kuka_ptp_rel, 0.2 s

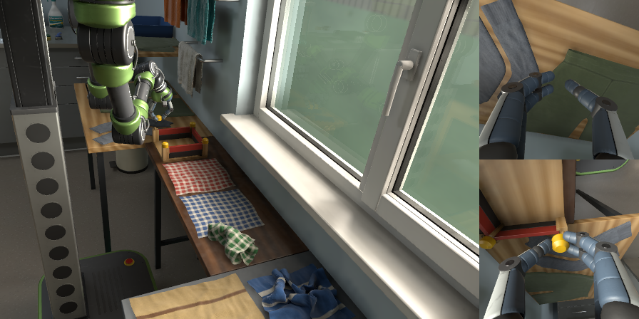R joints -67 23 92 -30 -89 -115, 336 296 147, -4 21 -98, -100 0 4, 17, tips 0 -17 144, 12 14 145, -12 19 146. L joints 75 13 111 -16 -88 -160, 173 704 172, 0 -1 -100, -17 98 -1, 16, tips 0 17 146, 12 -15 146, -12 -15 146. Torso joints 629. Base. Camera -51 -1243 822, 41 78 -48, 90 -42 10

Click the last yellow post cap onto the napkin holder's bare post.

R: PTP_REL {A1 0.09, A2 -0.01, A3 0.01, A4 0.07, A5 0.04, A6 -0.05}
R: GRIP(1.6)
L: PTP_REL {A1 -0.11, A2 -0.02, A3 0.04, A4 -0.09, A5 -0.03, A6 0.06}
L: GRIP(15.7)
SET_base({forward -16.6, left 4.1, turn_left 0.09})
